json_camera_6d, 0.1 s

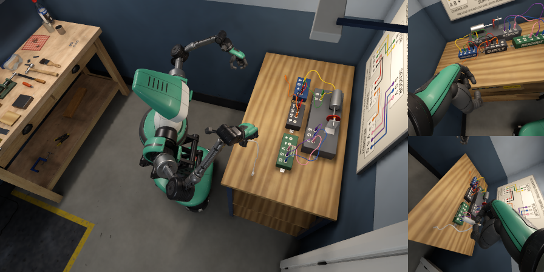R 189 24 1047, 37 58 72, 45 -79 41, 0, tips 17 37 106, 19 53 108, 7 45 63, -10 43 56, -22 42 51. L 212 -410 1504, 7 76 65, -100 0 10, 9, tips 18 -30 107, 18 -64 108, 6 -44 75, -10 -40 66, -21 -39 59. Base. Camera 1347, -11 -49 -86
{"right": {"position": [0.189, 0.024, 1.047], "rotation": [-0.810, -0.173, 0.560, 0.451, -0.794, 0.407], "gripper": 0.000, "thumb": [0.017, 0.037, 0.106], "index": [0.019, 0.053, 0.108], "middle": [0.007, 0.045, 0.063], "ring": [-0.010, 0.043, 0.056], "little": [-0.022, 0.042, 0.051]}, "left": {"position": [0.212, -0.410, 1.504], "rotation": [-0.072, 0.653, -0.754, -0.995, 0.003, 0.098], "gripper": 0.009, "thumb": [0.018, -0.030, 0.107], "index": [0.018, -0.064, 0.108], "middle": [0.006, -0.044, 0.075], "ring": [-0.010, -0.040, 0.066], "little": [-0.021, -0.039, 0.059]}, "base": [0.000, 0.000, 0.000]}

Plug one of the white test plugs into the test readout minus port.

{"right": {"position": [0.157, 0.013, 1.074], "rotation": [-0.741, -0.103, 0.664, 0.467, -0.789, 0.399], "gripper": 0.000, "thumb": [0.018, 0.043, 0.103], "index": [0.020, 0.047, 0.105], "middle": [0.007, 0.045, 0.063], "ring": [-0.010, 0.044, 0.056], "little": [-0.022, 0.042, 0.051]}, "left": {"position": [0.212, -0.410, 1.504], "rotation": [-0.072, 0.653, -0.754, -0.995, 0.004, 0.098], "gripper": 0.009, "thumb": [0.018, -0.029, 0.107], "index": [0.018, -0.064, 0.108], "middle": [0.006, -0.044, 0.075], "ring": [-0.010, -0.040, 0.066], "little": [-0.021, -0.039, 0.059]}, "base": [0.000, 0.000, 0.000]}
